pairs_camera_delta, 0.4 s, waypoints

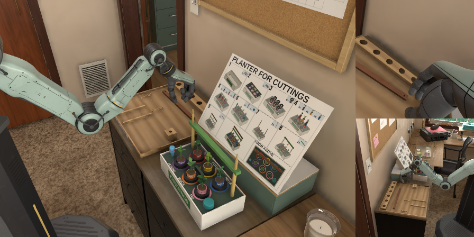R 9 -86 1297, -3 82 58, 88 -25 41, 26, tips 19 33 149, 31 79 150, 9 79 150, -13 48 79. Base. Camera 1604, -2 -80 -60

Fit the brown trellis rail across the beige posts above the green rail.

position x=-13 y=-17 z=+155 rotation rx=+1.5 ry=+0.4 rz=-3.4 grip=+1 thumb thumb_x=+0 thumb_y=+0 thumb_z=+0 index index_x=+0 index_y=+1 index_z=+0 ring ring_x=+0 ring_y=+0 ring_z=+0 | base forward=+0 left=+0 turn_left=+0.0
